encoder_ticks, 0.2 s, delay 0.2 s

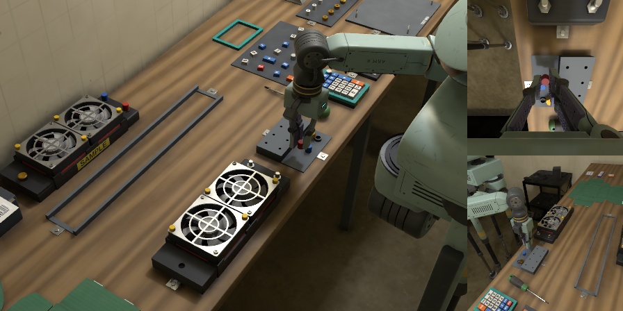R joints 93 101 -74 131 -72 95 -54, 537 -153 64, 0 0 -100, 100 6 0, 14. Torso joints 574. Base. Camera 20 813 1025, 43 -59 -68, -80 -60 1
3112,3192,1205,3536,1230,3126,1433,14,574,0,0,2048

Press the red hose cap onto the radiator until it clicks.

3053,3247,1276,3543,1320,3136,1523,7,574,0,0,2048
